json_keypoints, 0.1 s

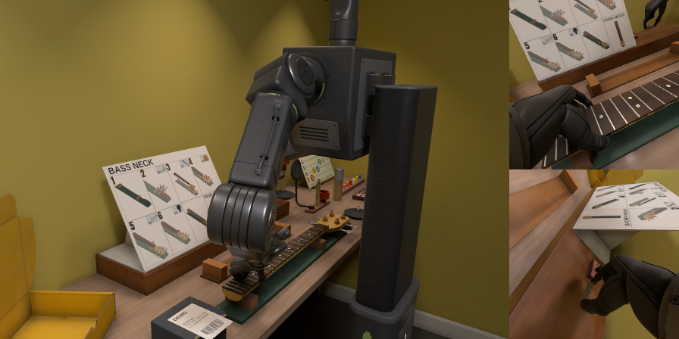R 518 -263 48, 30 -10 -95, 27 96 -2, 19, tips 13 18 105, 12 60 106, 6 38 52, -9 36 47, -18 35 43. L 198 126 5, 2 -44 -90, -100 -5 0, 34, tips 12 -8 105, 12 -71 105, 5 -38 53, -8 -36 47, -18 -35 43. Base. Camera -350 892 525, 56 -79 -24, -81 -59 3
{"right": {"points": [482.1, -251.0, 161.3, 513.0, -282.1, 47.9, 523.3, -244.5, 47.2], "thumb": [12.6, 17.5, 104.6], "index": [12.4, 59.9, 105.5], "middle": [5.6, 38.3, 52.5], "ring": [-8.7, 35.5, 47.0], "little": [-18.2, 34.8, 42.5]}, "left": {"points": [195.6, 179.2, 112.3, 170.6, 125.2, 4.7, 224.6, 127.7, 4.4], "thumb": [12.3, -7.6, 104.5], "index": [12.4, -70.7, 105.5], "middle": [5.5, -37.9, 52.6], "ring": [-8.2, -35.7, 47.3], "little": [-18.4, -34.8, 42.8]}, "base": [0.0, 0.0, 0.000]}

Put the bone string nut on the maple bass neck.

{"right": {"points": [429.8, -252.4, 165.4, 456.6, -281.4, 51.4, 467.9, -260.4, 51.2], "thumb": [13.6, 31.4, 101.5], "index": [14.1, 45.7, 102.4], "middle": [5.6, 38.4, 52.4], "ring": [-8.9, 35.7, 46.8], "little": [-17.8, 34.8, 42.4]}, "left": {"points": [195.7, 179.1, 113.1, 177.9, 125.6, 5.4, 217.3, 127.4, 5.2], "thumb": [13.9, -21.8, 103.5], "index": [14.1, -55.7, 104.3], "middle": [5.5, -38.0, 52.5], "ring": [-8.2, -35.8, 47.3], "little": [-18.2, -34.9, 42.7]}, "base": [0.0, -0.1, 0.000]}
